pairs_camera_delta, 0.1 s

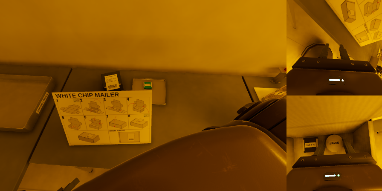R 569 245 709, 11 4 99, 98 18 -12, 58. L -282 354 558, 26 -10 96, 72 -64 -26, 35. Base. Camera 748, 0 -55 -83

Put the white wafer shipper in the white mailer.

R: position x=+0 y=+0 z=+0 grip=+15 | L: position x=+0 y=+0 z=+0 | base forward=+0 left=+0 turn_left=+0.0
